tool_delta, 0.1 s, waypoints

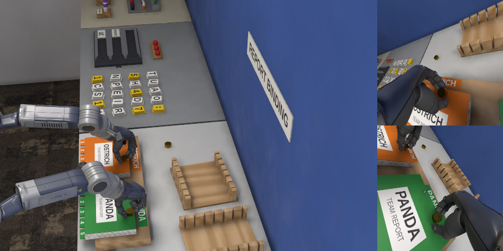R -181 1205 1253, 0 100 0, 71 0 70, 25, tips 15 27 124, 24 68 126, 6 66 126, -10 40 66, -21 39 60. L -219 1204 1511, 0 100 -1, -67 0 -74, 26, tips 15 -26 125, 24 -67 126, 6 -67 126, -10 -41 66, -21 -39 59. Base. Camera 2135, 0 58 81, 100 0 0

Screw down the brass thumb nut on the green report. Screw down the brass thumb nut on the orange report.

R500500501500500500479t500508499i500490499m500492499r500500499l501500499 L500500500500500500479t500489499i500508499m500505499r500500499l500500500 B500500500
